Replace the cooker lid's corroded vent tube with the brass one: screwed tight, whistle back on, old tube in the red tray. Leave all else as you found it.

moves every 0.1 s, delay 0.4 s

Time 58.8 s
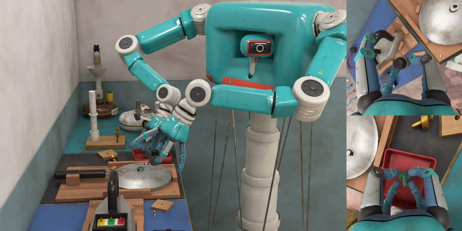C517 R476644624467591475531535588029t500478621i521500622m500521622r476500623e455566690 L487617534448585495491500600021t500516623i575500622m500481622r425500622e587576535

R468495494518495500500t500498500i502500500
R467500493518495499500
R469504494516496499500
R477509496512497500500
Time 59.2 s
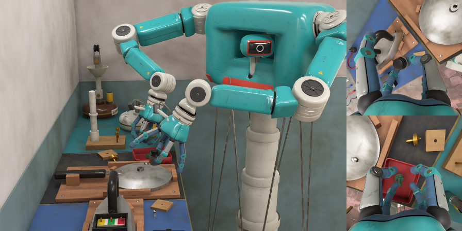C517 R469633623466594493524516596041t500473623i527500623m500527623r472500623e452555683 L487617534448585495491500600021t500516623i575500622m500481622r425500622e587576535

R486511498507498500500
R494507500
R499503501
hold
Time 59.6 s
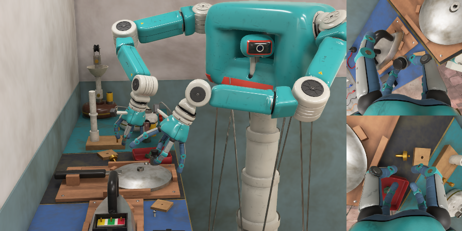C517 R455634621467593514518491598043t500471623i528500623m500528623r472500623e453550675 L487617534448585495491500600021t500516623i575500622m500481622r425500622e587576535

hold
R495507499
R489513498
R487518498
R487520498500500500500t500504500i496500500m500497500r504500500
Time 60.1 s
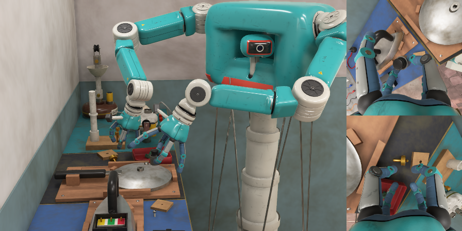C517 R453636621467593518517487598043t500471623i528500623m500528623r472500623e454551672 L487617534448585495491500600021t500516623i575500622m500481622r425500622e587576535

R490519500i495500500m500496500r505500500
R494515502t500504500
R497512503t500504500i495500500m500496500r505500500
R498511503t500504500i495500500m500496500r505500500
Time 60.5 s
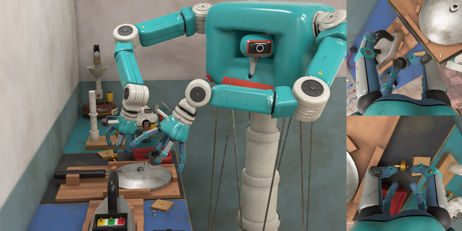C517 R449641620467593518517487598043t500471623i528500623m500528623r472500623e455554671 L487617534448585495491500600021t500516623i575500622m500481622r425500622e587576535

R499507502t500504500i495500500m500496500r505500500
Rt500504500i495500500m500496500r505500500
Rt500504500i495500500m500496500r505500500
Rt500504500i495500500m500496500r505500500
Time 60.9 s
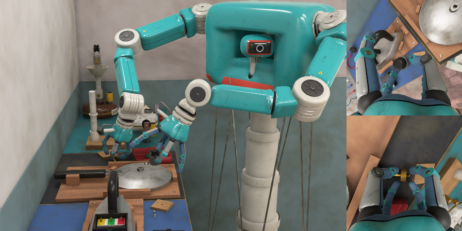C517 R445648620467593518517487598035t500476623i524500623m500524623r476500623e456558670 L487617534448585495491500600021t500516623i575500622m500481622r425500622e587576535

Rt500504500i495500500m500496500r506500500
Rt500504500i495500500m500496500r506500500
Rt500499500i500500499m500495500r501500499
Rt500504498i492500496m500493497r508500496
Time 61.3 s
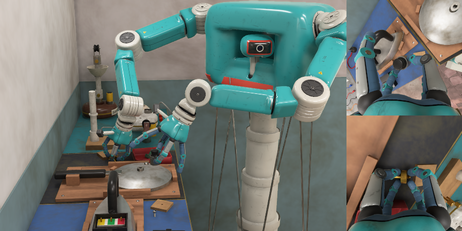C517 R445649620467593518517487598026t500481623i518500623m500520623r482500623e457559670 L487617534448585495491500600021t500516623i575500622m500481622r425500622e587576535

Rt500509495i485500492m500486493r515500492
Rt500514493i479500489m500482489r521500488
R500500500i481500489
R501495500500501501500
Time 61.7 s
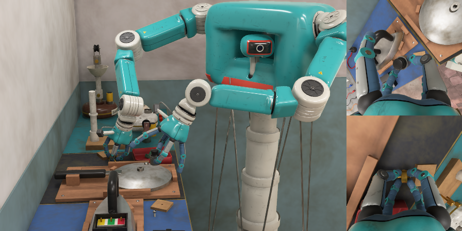C517 R445649620467593518517487598021t500483624i516500624m500517624r485500624e457559670 L487617534448585495491500600021t500516623i575500622m500481622r425500622e587576535

R501490500499503501500
R500490501495507503500
R500492502491512505500
R501494502490514506500
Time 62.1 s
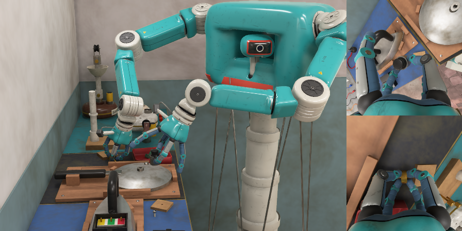C517 R445649620467593518517487598016t500485622i514500623m500515622r486500623e457559670 L487617534448585495491500600021t500516623i575500622m500481622r425500622e587576535

R500494502490514506500
R500494502489514505500
R500494503489514505500
R500495504489513504500
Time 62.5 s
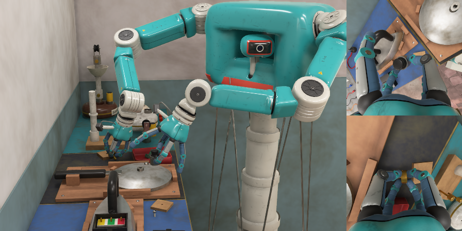C517 R445645620465592515528495596016t500485622i514500623m500515622r486500623e455557672 L487617534448585495491500600021t500516623i575500622m500481622r425500622e587576535

R499495504489513504500
R498496505489514504500
R498497506489514504500
R498497506488514504500
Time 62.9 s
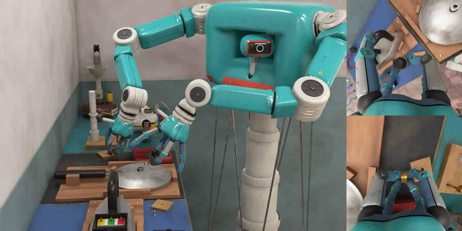C517 R444642621460591509547513587016t500485622i514500623m500515622r486500623e454557677 L487617534448585495491500600021t500516623i575500622m500481622r425500622e587576535

R498498507488514503500
R497499507488513503500
R497499506487513503500
R497500506487513502500
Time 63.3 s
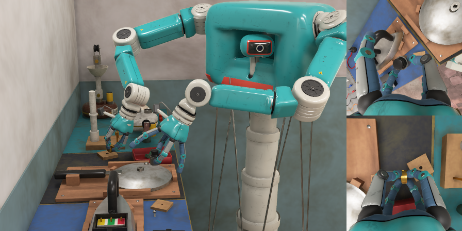C517 R443640623456590502562529572016t500485622i514500623m500515622r486500623e453558683 L487617534448585495491500600021t500516623i575500622m500481622r425500622e587576535

R498501507487513502500
R497501507487513502500
R498500507487513501500
R497500507487512501500
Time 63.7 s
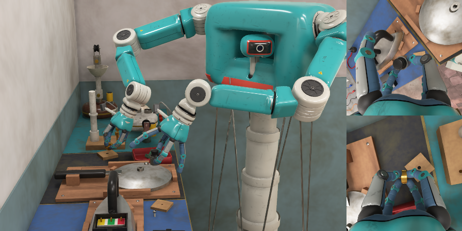C517 R442639625451587495574544551016t500485622i514500623m500515622r486500623e453560690 L487617534448585495491500600021t500516623i575500622m500481622r425500622e587576535

R498501507487512501500
R497501507487512501500i482499490r519499489
R497501507486512500500
R497501507486512500500
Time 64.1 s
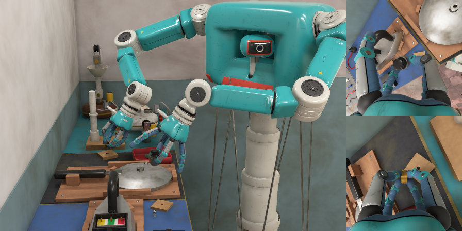C517 R440639628448584488580554526016t500485622i514500623m500515622r486500623e454562697 L487617534448585495491500600021t500516623i575500622m500481622r425500622e587576535

R497502507486512500500
R498503506486512499500
R498503506486511499500i482499490r519499489
R498504505486511499500i482499490r519499489
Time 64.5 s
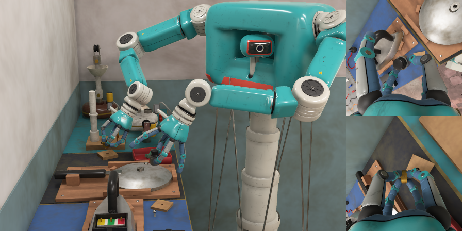C517 R438639630444581481582557500016t500485622i514500623m500515622r486500623e455565704 L487617534448585495491500600021t500516623i575500622m500481622r425500622e587576535

R499505504487510499500i482499490r519499489
R500504503492506499500i482499490r519499489
R501502501497502500500i482499490r519499488
Ri482499490r519499488
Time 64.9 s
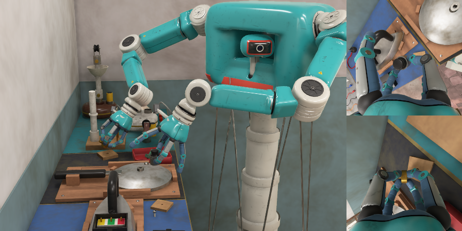C517 R437640632441577475581553473016t500485622i514500623m500515622r486500623e458568710 L487617534448585495491500600021t500516623i575500622m500481622r425500622e587576535

Ri482499490r519499489
R501501501i482498490r519499489
R501505502i482498490r519498489
R500511502500501500500t500509495i486499493m500487493r515499492
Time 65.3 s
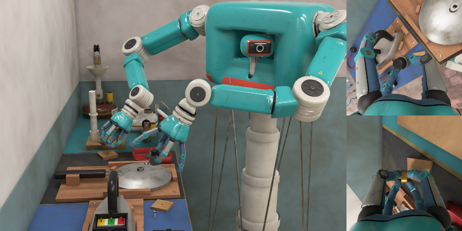C517 R436641633440574471578547459016t500485622i514500623m500515622r486500623e460571713 L487617534448585495491500600021t500516623i575500622m500481622r425500622e587576535

R500513502t500503499i495500498m500495498r505500498
R501512503t500499500i501500500m500501500r499500500
R501507503t500498500i502500500m500502500r498500500
Rt500497500i503500500m500503500r497500500
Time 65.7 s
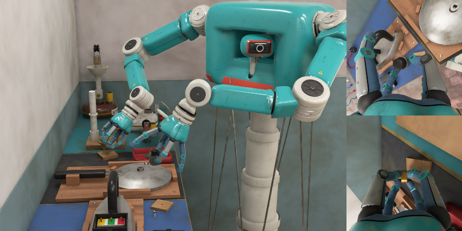C517 R436643634439574471578548459016t500485622i514500623m500515622r487500623e460571713 L487617534448585495491500600021t500516623i575500622m500481622r425500622e587576535

Rt500496500i504500500m500504500r496500500
hold
hold
R501500500t500495500i507500500m500505500r493500500
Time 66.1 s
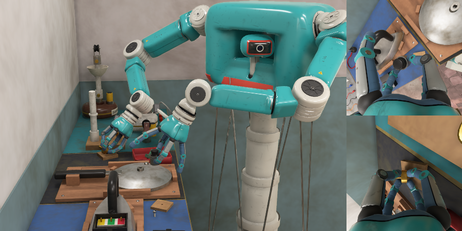C517 R436647634439574471578548458021t500483623i516500623m500517623r484500623e461574713 L487617534448585495491500600021t500516623i575500622m500481622r425500622e587576535

R501499500t500490500i511500500m500510500r488500500
hold
R500498501501500499500i507500500
R502496502502499498500i505500500m500505501
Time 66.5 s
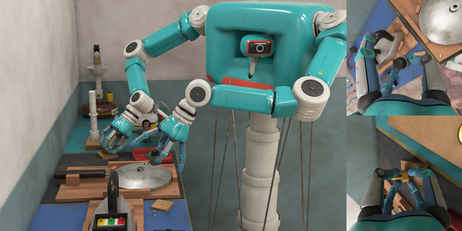C517 R436647634439574472577548458028t500480623i519500623m500521623r481500623e461574713 L487617534448585495491500600021t500516623i575500622m500481622r425500622e587576535

R504493502503498497500
R505493502506496494500i501500500
R503494502510494490500
R502494502511493488500
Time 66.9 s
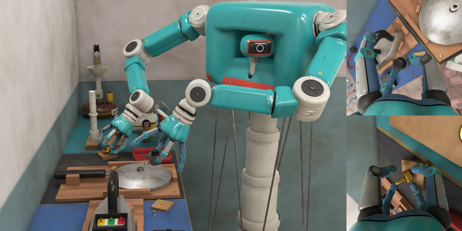C517 R436646634440575472578547459045t500470623i529500623m500529623r470500623e461573713 L487617534448585495491500600021t500516623i575500622m500481622r425500622e587576535

R502494501511492488500
R502494501510492488500
R501493501510492487500
R500493500510492487500
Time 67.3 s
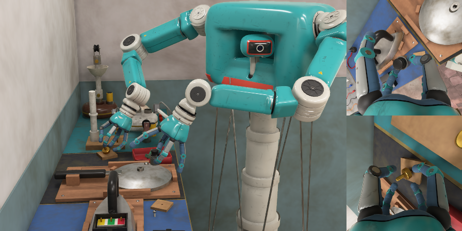C517 R438643635451584477586542470048t500470623i531500623m500531623r469500623e458567712 L487617534448585495491500600021t500516623i575500622m500481622r425500622e587576535

R499494500509491487500
R498495499509491487500
R496495499508491487500
R495496498507491486500
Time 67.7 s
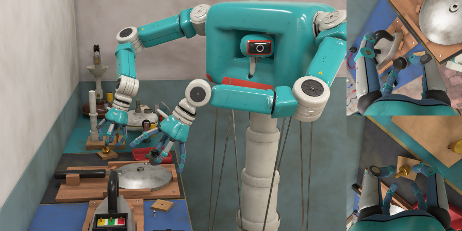C517 R439640636470594486595529487048t500470623i531500623m500531623r469500623e455560709 L487617534448585495491500600021t500516623i575500622m500481622r425500622e587576535

R495497498506492487500
R498498499504495492500
hold
hold
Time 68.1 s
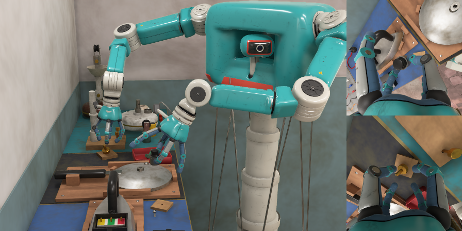C517 R438638635490599496599510502048t500470623i531500623m500531623r469500623e452555703 L487617534448585495491500600021t500516623i575500622m500481622r425500622e587576535

hold
hold
hold
R500501501
hold
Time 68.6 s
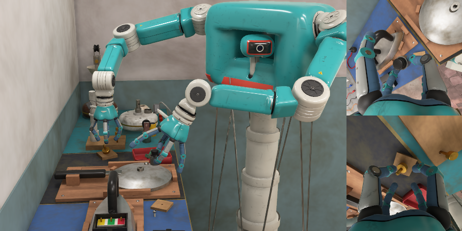C517 R437637635500600500600500509048t500470623i531500623m500531623r469500623e452555699 L487617534448585495491500600021t500516623i575500622m500481622r425500622e587576535

hold
R501501501
hold
R500501500501499500500
R499503498505496498500
R498505495509493495500
R497506493511491493500
R497506493512491493500
R498507494512491493500
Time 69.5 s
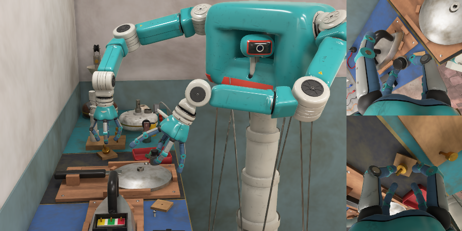C517 R437637635500600501600500509048t500470623i531500623m500531623r469500623e452555699 L487617534448585495491500600021t500516623i575500622m500481622r425500622e587576535

R498508496512491493500
R499509498511492493500
R500509500509493494500t500503500i496500500m500495500r505500500
R502510503505496496500t500504500i495500500m500494500
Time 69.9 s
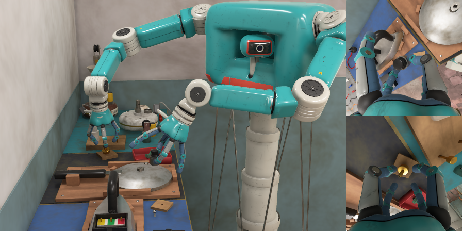C517 R436639632508598517597488520048t500470623i531500623m500531623r469500623e453558686 L487617534448585495491500600021t500516623i575500622m500481622r425500622e587576535

R502511504r505500500
R502511505t500504501i495500500m500494500r505500500
R502510504t500504501i495500500m500494500r505500500
R502506502t500504500i495500500m500494500r505500500
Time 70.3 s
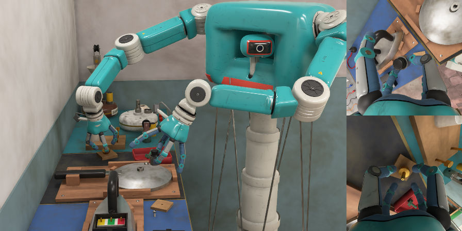C517 R435643632516593534592474529047t500470623i530500623m500531623r470500623e458563671 L487617534448585495491500600021t500516623i575500622m500481622r425500622e587576535

Rt500506500i495500500m500494500r506500500
Rt500506500i495500500m500494500r506500500
Rt500505500i495500500m500494500r506500500
Rt500501500i499500500m500498499r506500500
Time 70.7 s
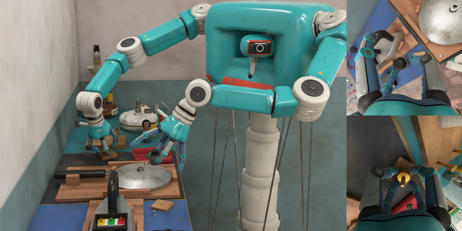C517 R436647633516592535592472529035t500475623i524500623m500524624r476500623e459565670 L487617534448585495491500600021t500516623i575500622m500481622r425500622e587576535

Rt500508496i490500495m500488494r510500495
R500500501t500520489i472500483m500471481r527500483
R500495501t500525484i466500476m500465474r533500475
R501488501500499500500t500524485i467500477m500467476r531500477
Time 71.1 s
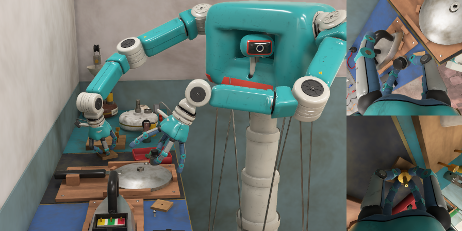C517 R436647633516592535592473529025t500481624i521500624m500519624r481500624e459566671 L487617534448585495491500600021t500516623i575500622m500481622r425500622e587576535

R501480500499498500500i468500479m500469478r529500479
R502475497498496499500i471500480e491481509
R508471490495491498500e491478509
R514471481492487498500
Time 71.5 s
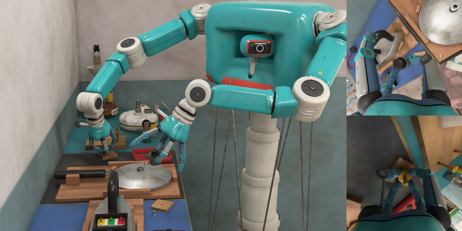C517 R436647633516592535592472529021t500482623i519500622m500516623r484500622e459565671 L487617534448585495491500600021t500516623i575500622m500481622r425500622e587576535

R519477473491485498500
R523486467491484499500
R525494464491484499500
R525497464491484499500
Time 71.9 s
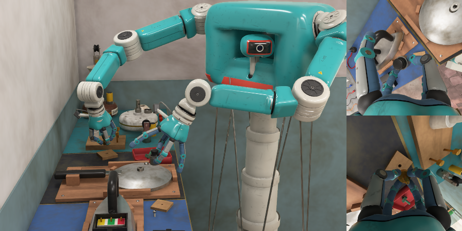C517 R437636631515593533589473537021t500482623i517500622m500516623r485500622e455558675 L487617534448585495491500600021t500516623i575500622m500481622r425500622e587576535

R525498464492484500500
R525498464492484500500
R525499465492484500500e507498479
R525499465492484501500
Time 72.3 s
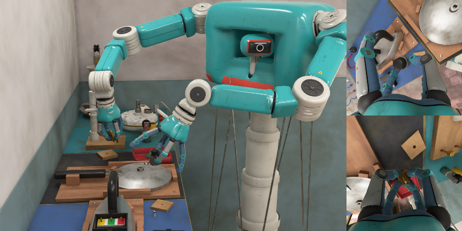C517 R446629617510597523577478560021t500482623i517500622m500516623r485500622e455555672 L487617534448585495491500600021t500516623i575500622m500481622r425500622e587576535

R525499464492484502500
R525499464492484502500
R524500465493486502500i471499480r529499480
R522502468495488502500
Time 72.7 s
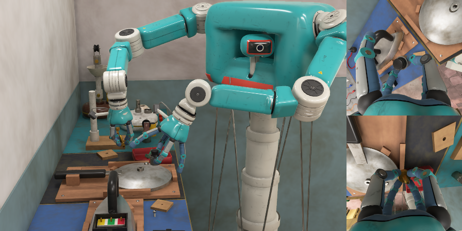C517 R457628601506599513559486579021t500482623i517500622m500516623r485500622e458556664 L487617534448585495491500600021t500516623i575500622m500481622r425500622e587576535

R517506477497493501500t500524484i471499480r529499480
R510509487i471499480r529499480
R504507495i471499480r529499480
Rt500524485i471499480r529499480
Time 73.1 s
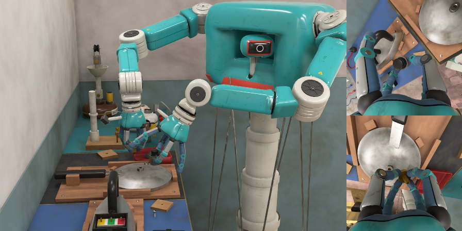C517 R467628585501600503539497592021t500482623i517500622m500516623r485500622e463556654 L487617534448585495491500600021t500516623i575500622m500481622r425500622e587576535

Ri471499480r529499480
Ri471498480r529498480
R501501501500499501500i471498480r529498480
R501503501500494506500i471498480r529498480
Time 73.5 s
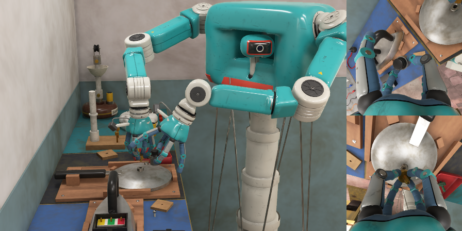C517 R472631578500600500533499594021t500482623i517500622m500516623r485500622e468559647 L487617534448585495491500600021t500516623i575500622m500481622r425500622e587576535

R502505501501489510500i471498480r529498480
R503506501502486512500i471498480r529498480
R503506501502486513500i471498480r529498480
R502506501502486513500i471498480r529498480
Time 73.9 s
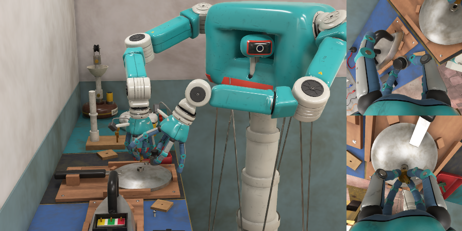C517 R472631578500600500533500594021t500482623i517500622m500516623r485500622e468559647 L487617534448585495491500600021t500516623i575500622m500481622r425500622e587576535

R502506501503487512500i471498480r529498480
R502507501503491508500i471498480r529498480
R501507501501495504500i471498480r529498480
R500508501500498502500i471498480r529498480
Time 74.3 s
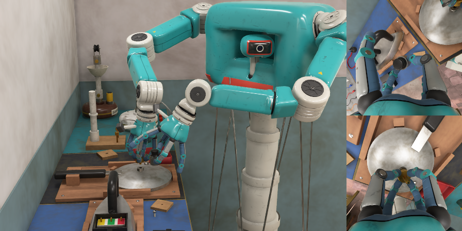C517 R472633578483599501515502599021t500482623i517500622m500516623r485500622e470558645 L487617534448585495491500600021t500516623i575500622m500481622r425500622e587576535

R501507501i471498480r529498480
Rt500525483i469498478m501467475r531498478
Rt500528480i466498474m501464471r534498474
Rt500530477i463498470m500461466r537498470
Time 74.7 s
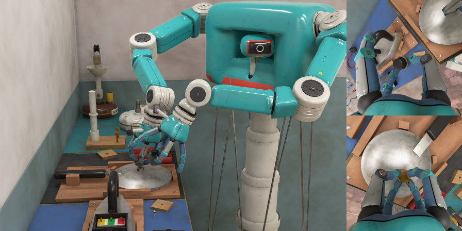C517 R472636578470596501500499600021t500482623i517500622m500516623r485500622e472558643 L487617534448585495491500600021t500516623i575500622m500481622r425500622e587576535

Rt500531475i462498467m500460463r538498467
R500504501500501500500t500531476i462498467r538498467
R500504500500507500500i462498467m500460464r538498467
R500503500500514499500i462498467r538498467
R500503500500518499500i461498467r538498467
R500503500500518500500i462498467r538498467
